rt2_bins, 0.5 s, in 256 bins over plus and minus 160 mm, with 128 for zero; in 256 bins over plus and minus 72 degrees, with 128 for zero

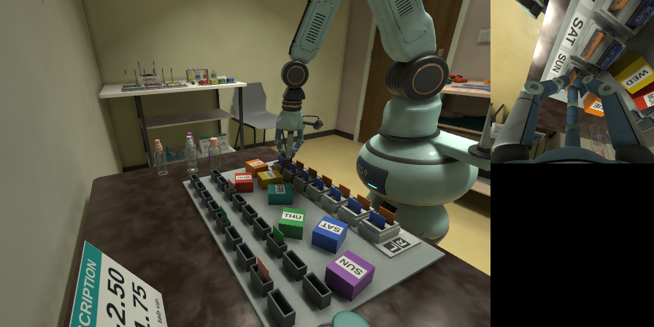R 328 -72 70, 2 -1 -100, 97 22 2, 7, tips 0 -13 147, 9 6 146, -8 6 146. Base. Camera 607 656 376, -17 -90 -40, -98 19 -3

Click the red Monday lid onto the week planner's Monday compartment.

0 160 148 149 126 123 154 212 128 124 127 133 131 128 123 131 128 128 128 128
